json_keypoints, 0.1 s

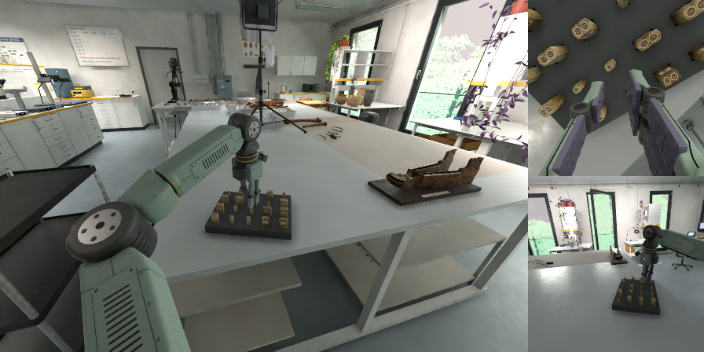R 781 -153 111, 9 -4 -99, -86 -51 -6, 26. Base. Head -18 27. Camera 243 -29 476, 85 -28 -45, -31 -95 0
{"arm": {"points": [770.1, -148.1, 230.5, 800.8, -141.9, 112.4, 761.5, -165.0, 109.8]}, "base": [0.0, 0.0, 0.000], "head": [-0.317, 0.471]}

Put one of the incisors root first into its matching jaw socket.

{"arm": {"points": [781.5, -154.5, 226.9, 804.0, -141.4, 107.5, 772.2, -174.2, 106.7]}}
